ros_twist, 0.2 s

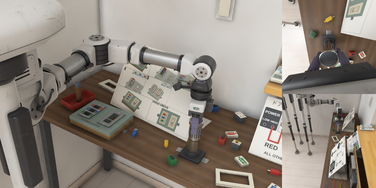R 692 -303 829, 0 1 -100, 98 22 1, 49. Base. Camera -171 -617 1459, 74 46 -49, 54 -84 2

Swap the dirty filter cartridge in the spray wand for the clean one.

twist: {linear: {x: 0.000, y: 0.000, z: 0.000}, angular: {x: -0.01, y: 0.00, z: -2.08}}
gripper: {position: 0.039}
cmd_vel: {linear: {x: 0.000, y: 0.000}, angular: {z: 0.00}}
